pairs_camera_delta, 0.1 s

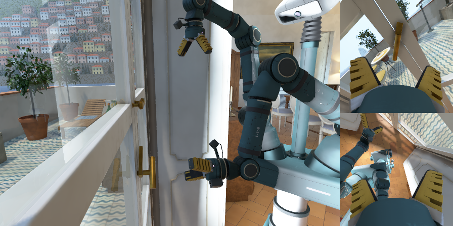R 97 -233 785, 2 98 20, -75 -11 65, 87. L 55 187 635, -100 4 -6, -3 55 83, 87. Camera 1391, -2 -98 -20

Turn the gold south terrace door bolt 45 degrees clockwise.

R: position x=+0 y=+0 z=+0 | L: position x=+15 y=+0 z=+1 rotation rx=+0.1 ry=+0.1 rz=+0.2 grip=-1
